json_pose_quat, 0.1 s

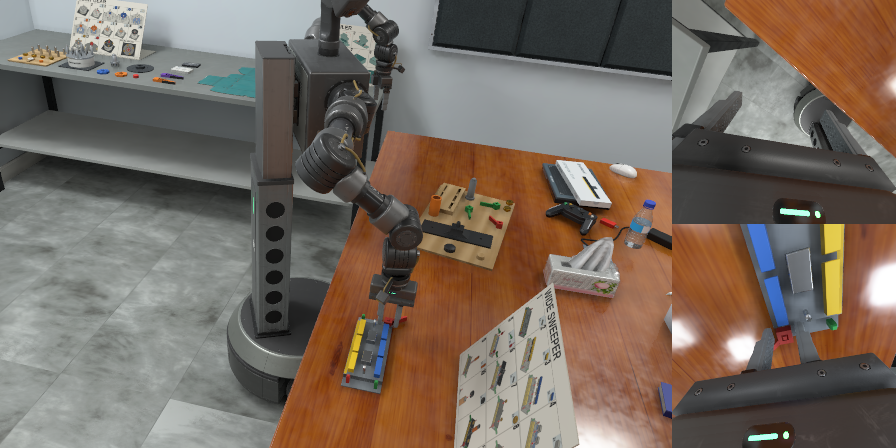R 92 -650 30, 0 0 -100, -90 43 0, 30. L 401 476 192, 0 0 -100, 0 -100 0, 110. Base. Camera -354 -1651 975, 23 82 -53, 97 -23 7
{"right": {"position": [0.092, -0.650, 0.030], "rotation": [0.002, 0.532, -0.847, 0.000], "gripper": 0.030}, "left": {"position": [0.401, 0.476, 0.192], "rotation": [0.000, 1.000, 0.000, 0.000], "gripper": 0.110}, "base": [0.000, 0.000, 0.000]}

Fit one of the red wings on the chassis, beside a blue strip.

{"right": {"position": [0.092, -0.650, 0.035]}, "left": {"position": [0.401, 0.477, 0.192]}}
